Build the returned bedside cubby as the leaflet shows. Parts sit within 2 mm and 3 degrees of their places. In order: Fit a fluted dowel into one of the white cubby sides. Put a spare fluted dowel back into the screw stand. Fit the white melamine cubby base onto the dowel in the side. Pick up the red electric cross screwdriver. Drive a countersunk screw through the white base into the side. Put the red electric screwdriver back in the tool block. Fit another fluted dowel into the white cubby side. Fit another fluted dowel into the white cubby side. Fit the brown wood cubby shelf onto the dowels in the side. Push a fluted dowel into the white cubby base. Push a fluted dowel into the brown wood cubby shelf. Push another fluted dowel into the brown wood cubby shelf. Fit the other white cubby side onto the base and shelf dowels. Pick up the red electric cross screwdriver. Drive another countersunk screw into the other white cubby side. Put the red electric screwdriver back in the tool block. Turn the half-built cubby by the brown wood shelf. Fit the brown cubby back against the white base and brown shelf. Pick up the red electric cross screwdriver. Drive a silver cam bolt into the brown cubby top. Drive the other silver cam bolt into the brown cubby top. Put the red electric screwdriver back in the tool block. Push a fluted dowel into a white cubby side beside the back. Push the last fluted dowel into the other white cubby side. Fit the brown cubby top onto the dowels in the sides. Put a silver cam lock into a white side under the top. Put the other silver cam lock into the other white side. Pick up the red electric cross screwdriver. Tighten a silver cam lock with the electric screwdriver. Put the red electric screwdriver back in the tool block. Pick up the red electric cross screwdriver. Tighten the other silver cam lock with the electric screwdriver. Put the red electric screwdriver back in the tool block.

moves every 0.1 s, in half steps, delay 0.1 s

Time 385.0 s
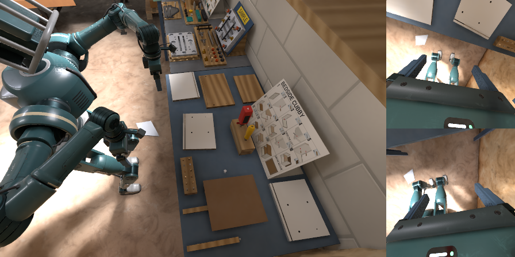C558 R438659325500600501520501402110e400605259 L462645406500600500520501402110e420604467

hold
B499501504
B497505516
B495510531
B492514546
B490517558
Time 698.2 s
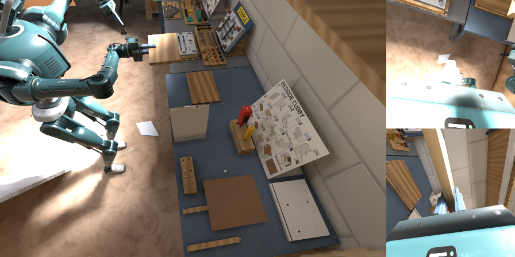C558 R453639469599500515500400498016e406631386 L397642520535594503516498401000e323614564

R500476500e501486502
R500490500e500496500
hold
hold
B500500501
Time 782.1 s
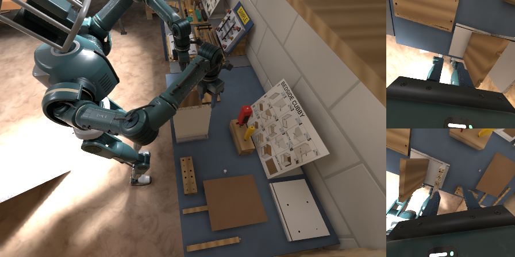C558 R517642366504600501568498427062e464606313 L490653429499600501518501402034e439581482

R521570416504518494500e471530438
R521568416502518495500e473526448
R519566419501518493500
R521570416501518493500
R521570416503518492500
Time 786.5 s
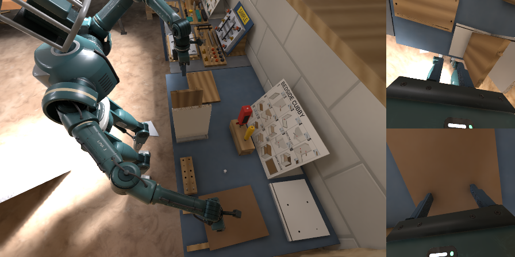C558 R528717271527596505514501401090e446640289 L490653429499600501518501402034e439582482

R440512472499498503500
R435514478
R436514485
R435514487
R440514489
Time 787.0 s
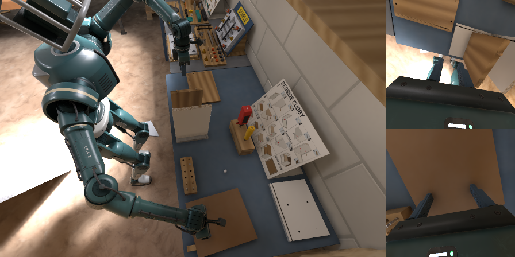C558 R514717267527596505514501401090e431635279 L490653429499600501518501402034e439582482

R447514491
R460510492
R472502494
R485486495
R495464498
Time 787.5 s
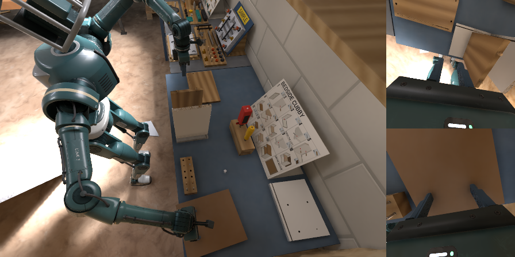C558 R506716265526596504515500401090e423632275 L490653429499600501518501402034e439582482

R501448502
R498446501
R500458500
R500474500501502502500
R500488500
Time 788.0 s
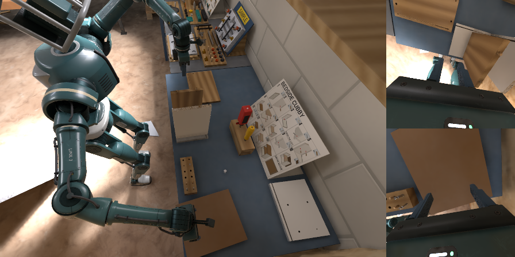C558 R506703266526597504514500401090e420629273 L490653429499600501518501402034e439582482

R502496499500500500500
hold
hold
hold
R498494501
R498484501
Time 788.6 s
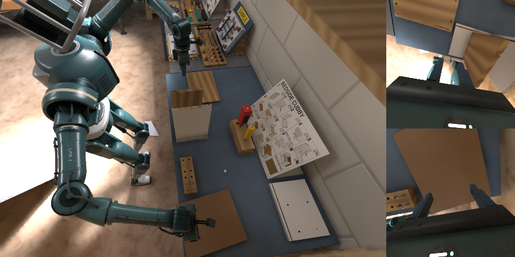C558 R506702266526597504515500401090e420629273 L490653429499600501518501402034e439582482

R500462500
R502440499
R500416500
R501400502
R501392502
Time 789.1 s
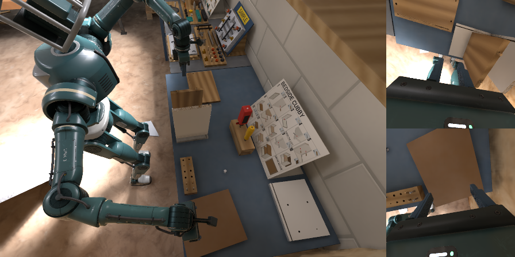C558 R506681266526597503515500401090e417626272 L490653429499600501518501402034e439582482

R502390499
R502392499
R502392499
R501396502
R501406502e525482509 Le500500500
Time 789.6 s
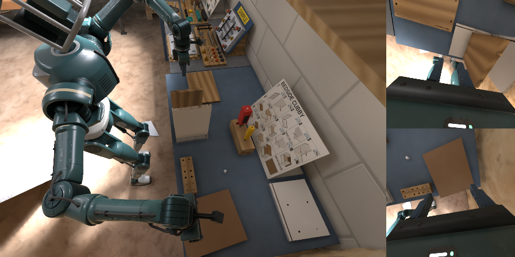C558 R506655266526597504515500401090e420624273 L490653429499600501518501402034e439582482

R502428499
R502452499
R500478500
R500492500
hold
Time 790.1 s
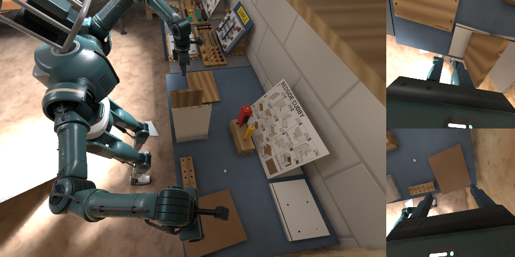C558 R506643266526597503515500401090e424621275 L490653429499600501518501402034e439582482

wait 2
R500500500
B501499501
B504495505
B510489509
B515483514
B520477519
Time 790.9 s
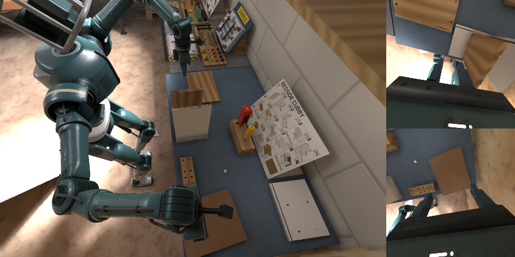C558 R511643266526597504517499401090e432621272 L492653429499600501520501402034e442582480

B524473523
B527470525
B529467527
B531466528
B531465529
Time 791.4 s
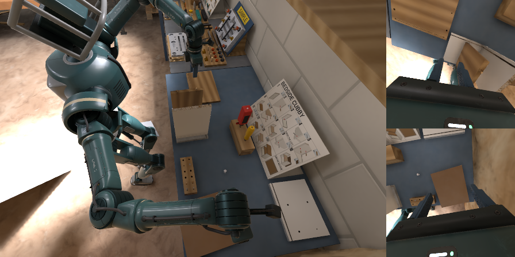C558 R540643266525597506526499403090e462621265 L506653426499600501529501404034e451582472

B530466529
B529468528
B527471525
B523474521
B519479518
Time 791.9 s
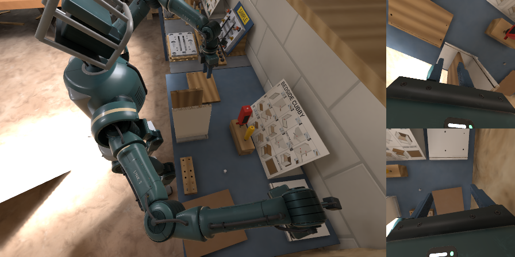C558 R575643269524597509536500407090e493621260 L523653425498600501539501408034e462582465

B514484514
B509489509
B504495504
hold
hold
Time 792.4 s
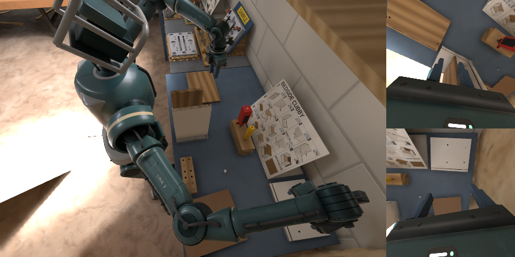C558 R584643271524597510539500408090e502621259 L527653425498600501542502409034e465582464

hold
hold
R504506500500500500490
R508514503501502497500
R520534507501504493500
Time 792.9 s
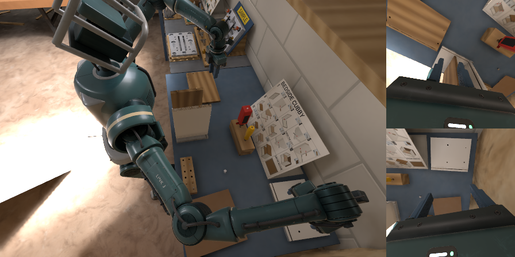C558 R584644271524597510539500408083e502621259 L527653425498600501542501409034e465582464

R532554509502508488500
R544572513503510486500
R552584516504512483500
R555590519505514481500
R558592520505514481500
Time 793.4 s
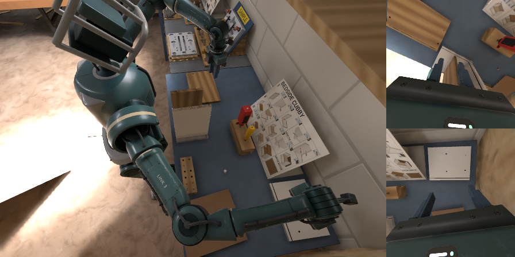C558 R596664275538592510529498404080e501625259 L527653425498600501542501409034e465582464

R557592518505512481500
R557594518504512479500
R557592518504514479500
R557590518503514480500
R556588516503512481500e536528535
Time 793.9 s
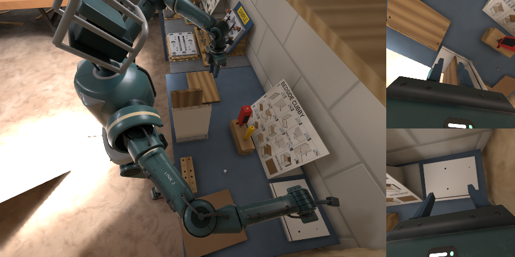C558 R610687280553584508517499401080e508632264 L527653425498600501542501409034e465582464

R552580516504512483500
R541562512502510484500
R527546509502506488500
R517524504501504493500
R508508503
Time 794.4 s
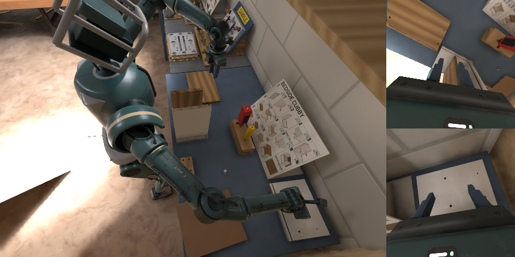C558 R620705283564577506508500400080e515639272 L527653425498600501542501409034e465581464

R503502501
hold
hold
R500504500
R500510500
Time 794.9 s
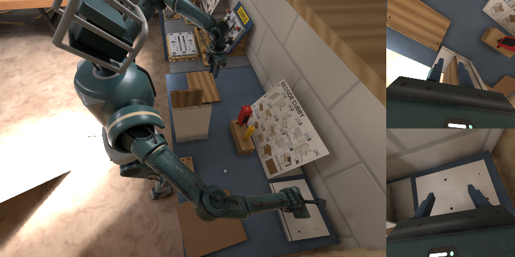C558 R621705283564576505508500400080e515639273 L527653425498600501542501409034e465581464

R502524499
R501536497
R501544497
R499544498
R496534500
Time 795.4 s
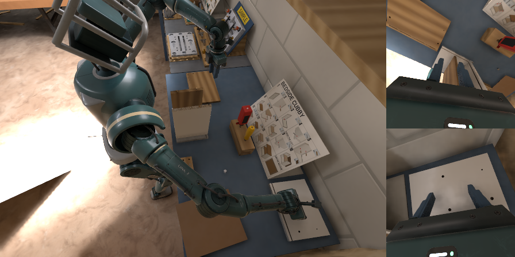C558 R621716283564576505508500400080e517644276 L527653425498600501542501409034e465581464

R491520499
R473516496498498501500
R454518492499494503500
R434518490498492505500
R420518489496492506500
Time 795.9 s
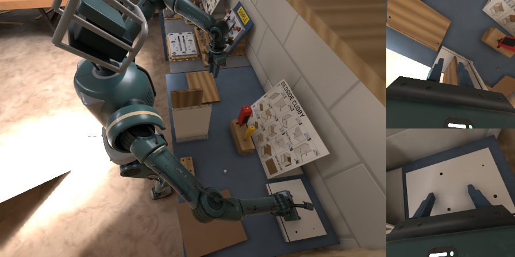C558 R611716282565575508511502401080e511642269 L527653425498600501542501409034e465581464

R414520489496492506500
R414520489495492504500
R414520489496492506500
R414520489496490506500
R415520493496492506500
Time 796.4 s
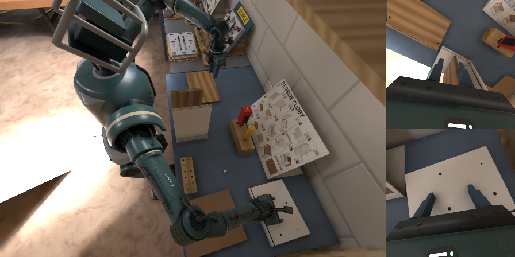C558 R593716280565575512517501401080e497633257 L527653425498600501542501409034e465581464

R418520500496492506500
R431520517496494506500
R442520534496494506500
R455520555
R465520563498496505500
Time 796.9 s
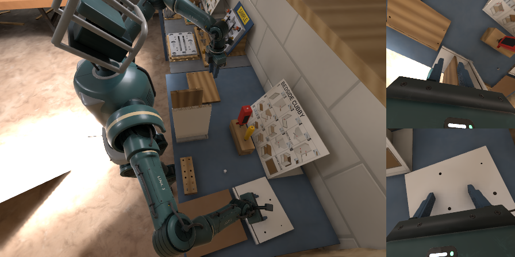C558 R578716285565575514521501402079e490627252 L527653425498600501542501409034e465581464

R474520560498496505500
R480518547
R486508529
R491494516
R496470506
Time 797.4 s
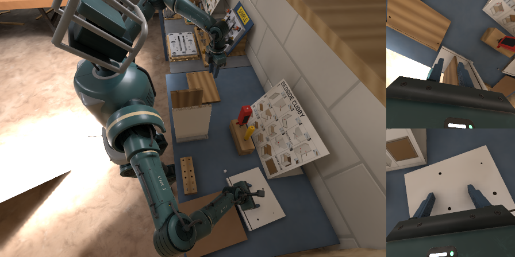C558 R573715295563576515522501403080e490627253 L527653425498600501542501409034e465582464

R501448502
R500446500
R500458500e481488490
R500474500e487494494
R500488500e493500494
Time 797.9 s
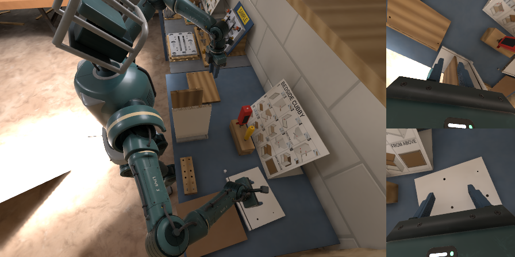C558 R573704296563577515523500403080e486623251 L527653425498600501542501409034e465582464

hold
hold
R500500500
hold
hold
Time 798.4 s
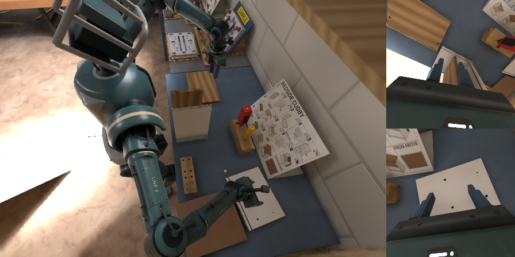C558 R573703295563577515523500403080e485623250 L527653425498600501542501409034e465581464

R500494500
R500484500
R500462500
R500440500
R502416499
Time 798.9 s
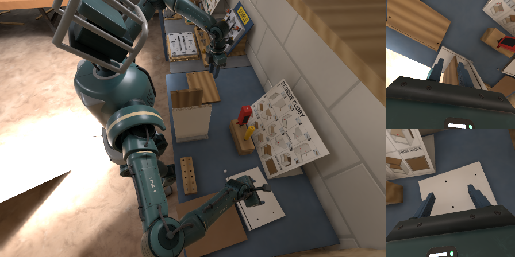C558 R573693295563577515523500403080e482621249 L527653425498600501542501409034e465582464

R503398501
R503392501
R501392502
R500390500
R502392499
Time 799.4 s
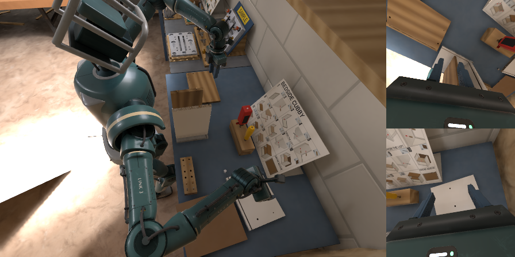C558 R573663295562577515523500403080e475616248 L527653425498600501542501409034e465582464

R502396499
R503404501
R503424501
R502446499
R502470499
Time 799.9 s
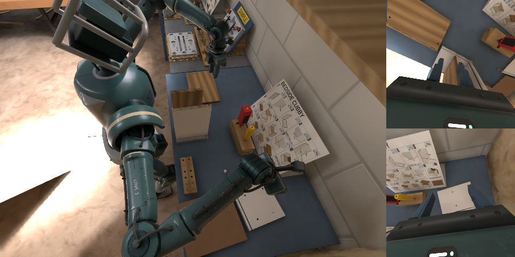C558 R573643295562577515523500403080e477617248 L527653425498600501542501409034e465582464

R502488499
hold
R500500500
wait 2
R501502502
R503506512e509510501
R506512530500498500500e524516506
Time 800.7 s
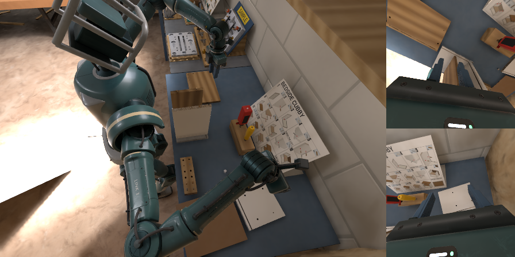C558 R574642297562577515524500403080e478618248 L527653425498600501542501409034e465581464

R509516550499496503500
R510520569499494503500
R509522587498494501500
R506520603497494499500
R505516616497492497500
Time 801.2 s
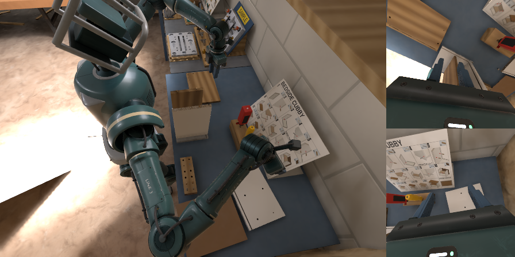C558 R576648320561577517529498404080e493624254 L527653425498600501542501409034e465582464

R500510625497492493500e584526548
R492502632500492489500e581518558
R484492633503492486500e579516568
R477486632505492485500e574518572
R472480625507492484500e566516575
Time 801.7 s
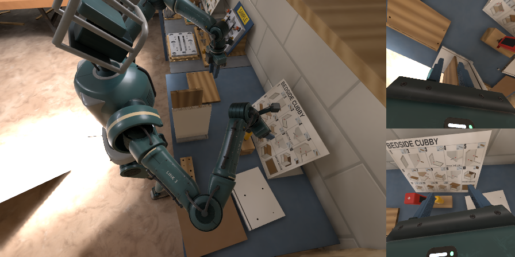C558 R572647351567571522534496406080e514630271 L527653425498600501542501409034e465581464

R468476614509492484500e556506570
R466476599510494483500
R468476582509494486500
R471480563509494490500
R478486543508496493500
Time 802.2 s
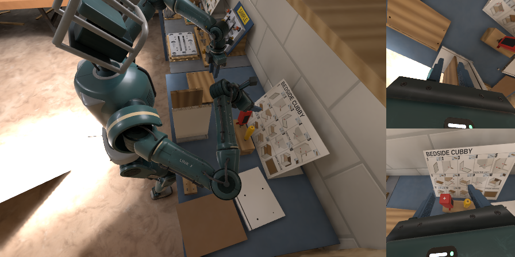C558 R563641377574559532539500408080e526632288 L527653425498600501542501409034e465582464

R488492524
hold
hold
hold
R500500500
hold
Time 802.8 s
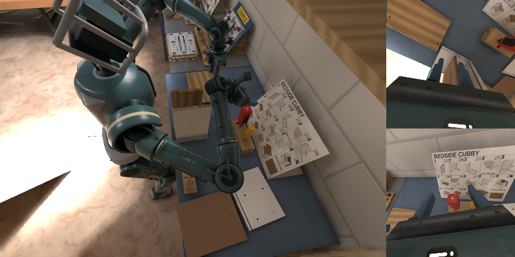C558 R562640379575558533540500408080e527632290 L527653425498600501542501409034e465582464

L499498507501500497500
L494496517503500492500
L488490539507500484500
L481484561510502477500
L475480583515502466500e417468552
L471476595517502461500e401474559
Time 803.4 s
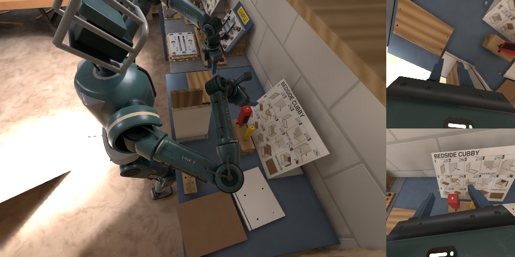C558 R562640379575558533540500408080e527632290 L524650435513599507541501409034e452576473

L469472601518502458500e395504576
L470472598516502459500e398534586
L475476583514500464500e413544573
L479482566512500471500e432548557
L487488542510500483500e456534535
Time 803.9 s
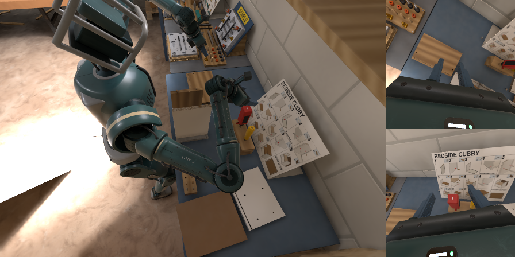C558 R562640379575558533540500408080e527632290 L516643460547586520540499408034e427584492

L494494522505500491500
L499498509
hold
hold
L500500500
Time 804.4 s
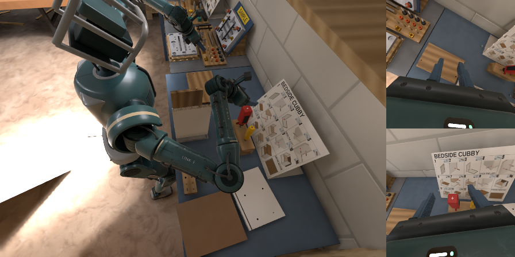C558 R562640379575558533540500408080e527632290 L515642465553582523540500408034e424586494

Re501514502
R498500501e501538514
R498500501499500498500e501558525
R499500503e500566532
R501500502e497566536
R501500502500500500500e494566539
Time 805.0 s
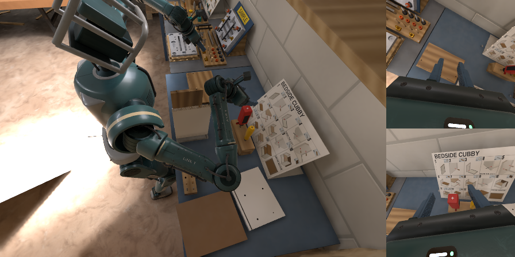C558 R562640379575557533540500408080e527646297 L515642465553582523540500408034e424586494

Re492566544
R500500500e488566550
R500498500e485564555
R499498503e482560559
Re485542545
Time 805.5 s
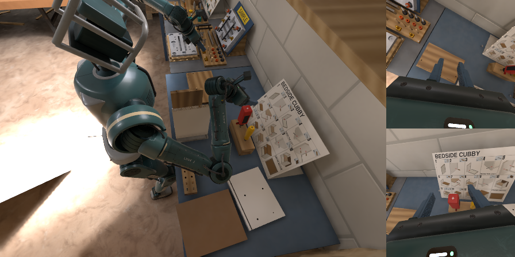C558 R562640379575558533540500408080e524663310 L515642465553582523540500408034e424586494

R500500500
hold
hold
hold
hold
B500498493
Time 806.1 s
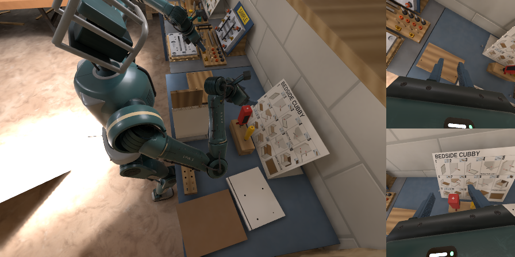C558 R562640379575557532540500408080e523665313 L515642465553582523540500408034e424586494

B500494481
B500489466
B499484453
B499481442
B499478435
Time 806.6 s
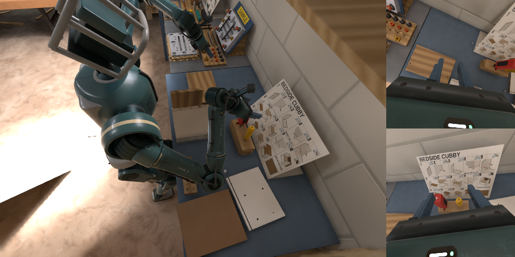C558 R564640354579557522526500404080e516665293 L530642445555582515527500404034e443586487

B499477430
B499476427
B499477428
B499478433
B499480440
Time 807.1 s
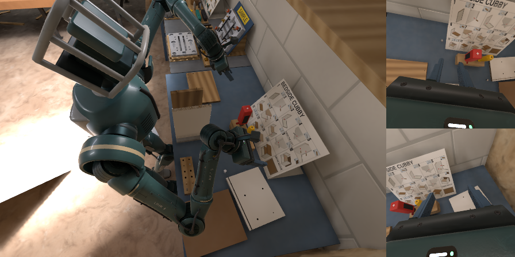C558 R559640305582557500500500400080e496665259 L549642402557582500500500400034e477586465

B500483450
B500488462
B500493476
hold
hold
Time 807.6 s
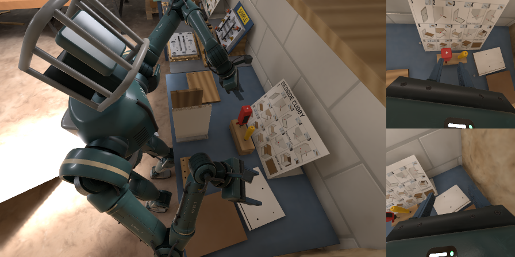C558 R551640283581557490488500401080e484665246 L554642381557582493488500401034e490586452

hold
hold
hold
R503506497501498502460 L500504496500500500466
R507514497500498504460 L503512490501498502500
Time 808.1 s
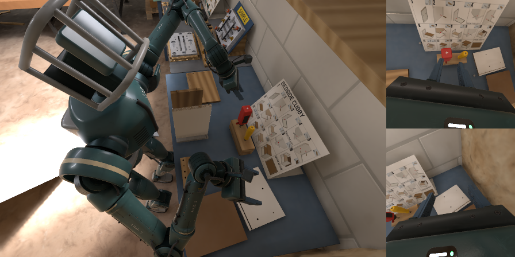C558 R552641283581558491489500401070e484666246 L554643381557582493488500401026e490586452

R517534489499494509460 L505530474500494504500
R528554483499490513460 L508548460500490504500
R537574474498486518460 L508564445499488507500
R545588471498484522460 L511574435499486509500
R548596470497484525462 L511582431499484509500e564510408
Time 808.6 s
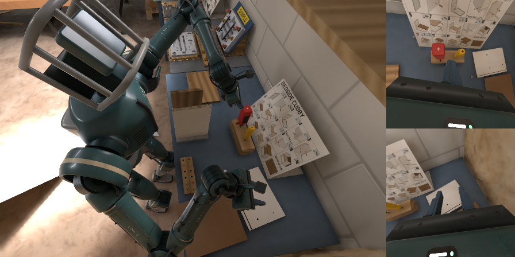C558 R561659278571570498500497400025e478669243 L556658367552586499499499400000e503586438

R548596468497482525500 L513582430499484509500e559518405
R548596468497482525500 L511582431499484509500e553530406
R548594468497482525500 L511582429497484510500
R548592468497482525500 L511582429497484510500
R548592468497482525500 L511582431499484509500
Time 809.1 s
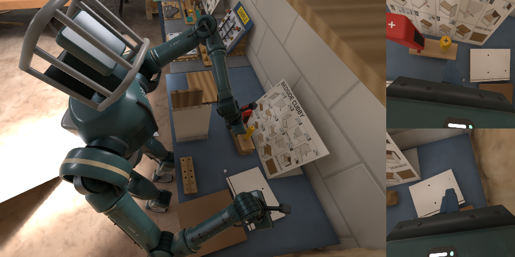C558 R574685269552585507518497402000e480669244 L559681348543590505515499401000e517595412

R546590469497484525500 L511582431499484509500
R544586470496484523500 L511582431499486509500
R537572474497486519500 L512578433499486509500
R530556479498488516500 L511574435499486507500
R520534486497492510500 L509558447498488505500
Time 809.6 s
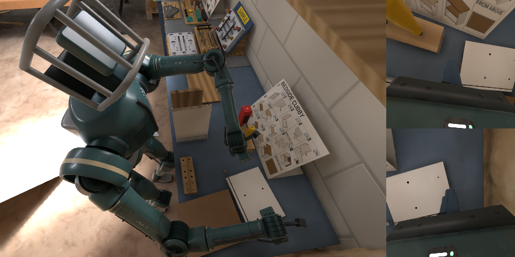C558 R584704263535593511530500405000e491663253 L562701331535593511528500404000e522614389

R510516494 L507542463498492505500
L505522481
R500500500500500500500 L503510492
L501502497
hold
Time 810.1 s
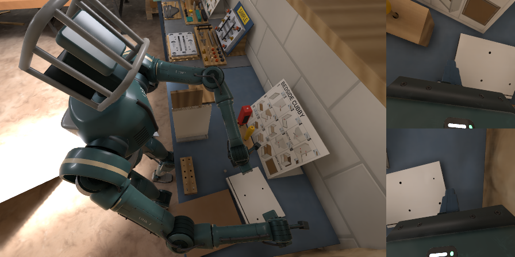C558 R585706262533594511532500405000e492661254 L563707326533594511531500405000e521621383

hold
hold
hold
L501498502500498500500
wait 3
R500502500 L500504500
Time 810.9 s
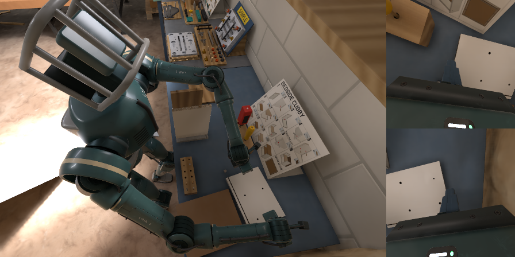C558 R585706262533594511532500405000e492661254 L563707326533594511532500405000e521620383

R500508500 L500510500
R500520500 L497522499
R501530502 L497530499
R499536503 L498538501
R498538501 L498542501500498500500
